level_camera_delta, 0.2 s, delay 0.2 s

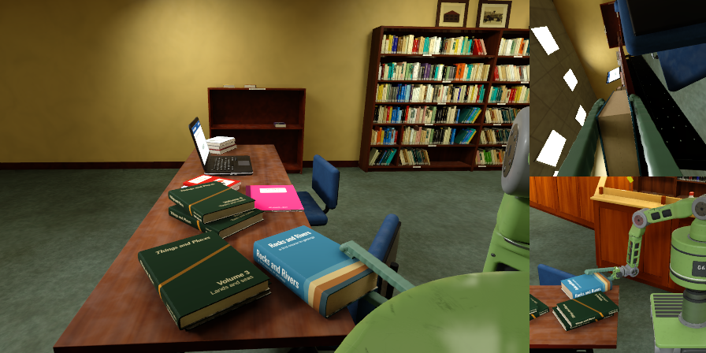R 212 438 685, -55 -6 84, -5 100 3, 61. Camera 468, 0 30 95, 100 -1 0

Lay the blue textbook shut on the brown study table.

R501500499500500505521
